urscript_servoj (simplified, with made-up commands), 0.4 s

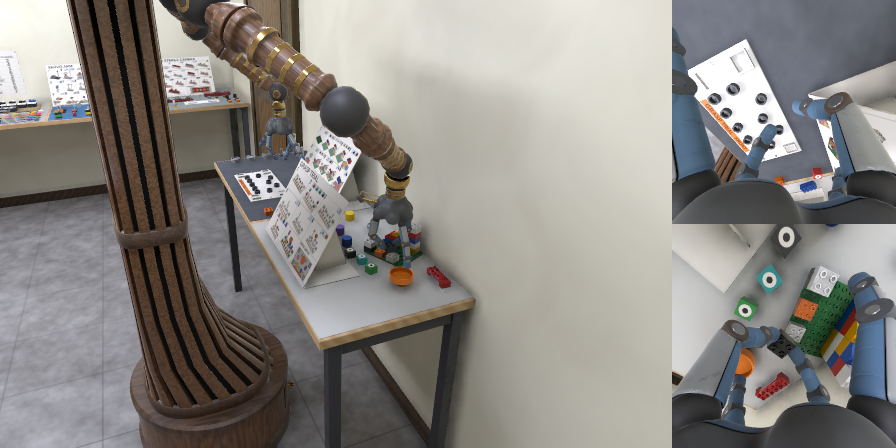R joints 59 64 -124 88 66 -55 41, 582 -315 80, 0 10 -99, 100 2 0, 24, tips 0 -22 177, 115 0 177, 0 22 177, -115 0 177. L joints 81 75 -131 94 68 -52 -131, 484 551 119, 0 0 -100, 92 38 0, 40, tips 0 30 179, 146 0 157, 0 -30 178, -146 0 157. Torso joints 613. Base. Camera -114 -1546 864, 34 82 -45, 92 -38 0
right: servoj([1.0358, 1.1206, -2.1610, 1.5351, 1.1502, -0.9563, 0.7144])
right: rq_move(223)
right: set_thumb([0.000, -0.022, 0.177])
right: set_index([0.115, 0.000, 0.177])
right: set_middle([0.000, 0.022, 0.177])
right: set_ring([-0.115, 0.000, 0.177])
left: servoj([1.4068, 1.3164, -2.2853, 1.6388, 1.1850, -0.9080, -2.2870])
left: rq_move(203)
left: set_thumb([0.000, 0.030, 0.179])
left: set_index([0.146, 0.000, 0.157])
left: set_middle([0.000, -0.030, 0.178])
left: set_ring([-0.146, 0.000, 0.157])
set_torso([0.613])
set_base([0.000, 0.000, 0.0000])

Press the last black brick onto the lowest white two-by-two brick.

right: servoj([0.9284, 1.1397, -2.1628, 1.4504, 1.2451, -0.9456, 0.3512])
right: rq_move(243)
right: set_thumb([0.000, 0.006, 0.159])
right: set_middle([0.001, -0.019, 0.147])
right: set_ring([-0.115, 0.000, 0.178])
left: servoj([1.4081, 1.3165, -2.2857, 1.6400, 1.1841, -0.9073, -2.2868])
left: rq_move(202)
left: set_thumb([0.000, 0.030, 0.178])
left: set_index([0.145, 0.000, 0.158])
left: set_ring([-0.146, 0.000, 0.158])
set_base([0.000, 0.000, 0.0002])
